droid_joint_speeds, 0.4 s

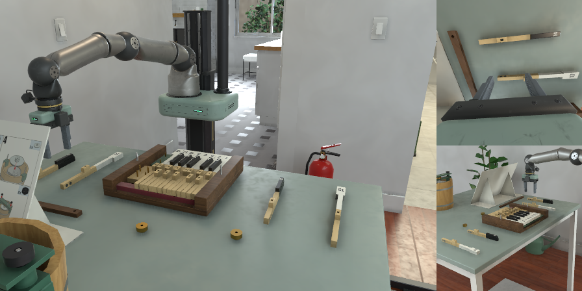R joints 8 72 16 31 -16 78 -91, 771 -45 101, 0 0 -100, -100 -2 0, 68. Torso joints 492. Base. Camera 1494 740 464, -87 -34 -34, -36 93 0

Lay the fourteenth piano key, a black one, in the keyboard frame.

[0.00, 0.00, 0.00, 0.00, 0.00, 0.00, 0.00, 0.38, 0.000, 0.000, -0.195, -0.002]
